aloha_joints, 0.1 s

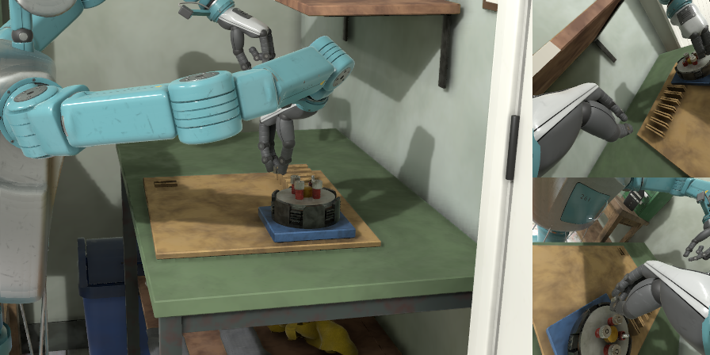R joints 127 57 -103 87 136 -83 -72, 526 -270 125, -1 0 -100, -19 98 0, 8, tips 15 35 125, 24 57 125, 6 59 126. L joints 145 26 -111 89 -72 44 -159, 622 25 235, 13 -12 -98, -73 66 -17, 1, tips 16 -35 124, 16 -59 125, 7 -43 74. Torso joints 138. Base. Camera -154 -1614 561, 42 86 -29, 90 -44 1
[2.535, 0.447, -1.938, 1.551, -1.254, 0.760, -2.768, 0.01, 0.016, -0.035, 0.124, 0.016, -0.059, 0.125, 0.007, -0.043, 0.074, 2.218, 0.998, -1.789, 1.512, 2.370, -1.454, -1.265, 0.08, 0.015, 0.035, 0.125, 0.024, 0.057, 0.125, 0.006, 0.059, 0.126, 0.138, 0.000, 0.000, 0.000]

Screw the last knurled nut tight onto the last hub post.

[2.533, 0.447, -1.937, 1.549, -1.253, 0.760, -2.770, 0.01, 0.016, -0.034, 0.124, 0.016, -0.059, 0.125, 0.007, -0.043, 0.074, 2.181, 0.858, -1.775, 1.220, 2.387, -1.577, -1.417, 0.00, 0.015, 0.049, 0.121, 0.022, 0.051, 0.123, 0.006, 0.052, 0.123, 0.138, 0.000, 0.000, 0.000]
